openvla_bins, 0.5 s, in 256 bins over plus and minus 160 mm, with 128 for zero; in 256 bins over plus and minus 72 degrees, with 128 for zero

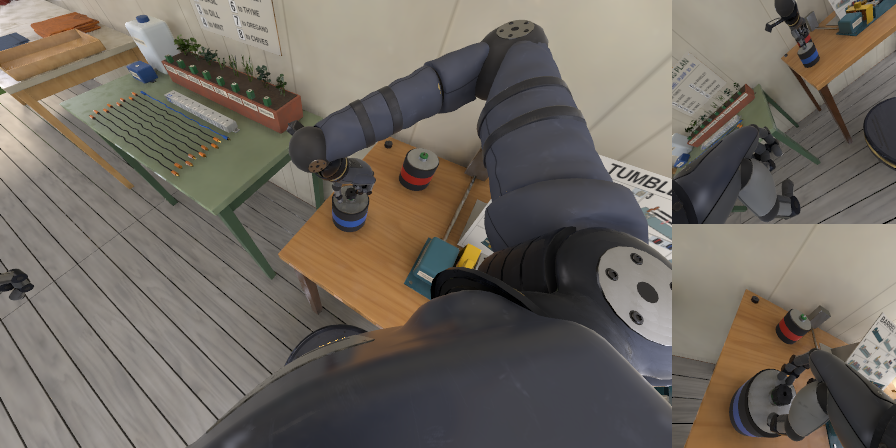R 38 -80 575, 0 52 85, 84 -47 28, 46, tips 14 14 124, 24 75 125, 6 75 125, -10 41 63, -22 40 58. L -508 134 345, 0 52 85, -57 70 -43, 21, tips 17 -22 106, 17 -73 107, 6 -43 74, -10 -40 66, -22 -39 59. Base. Camera 1404, 0 -52 -85

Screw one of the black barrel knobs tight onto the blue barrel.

128 128 128 128 124 122 111 128 129 128 128 128 128 128 128 128 128 128 130 129 127 129 128 128 128 128 128 128 57 128 128 128 128 128 128 128 128 128 128 128 128 128 128 128 128 128 128
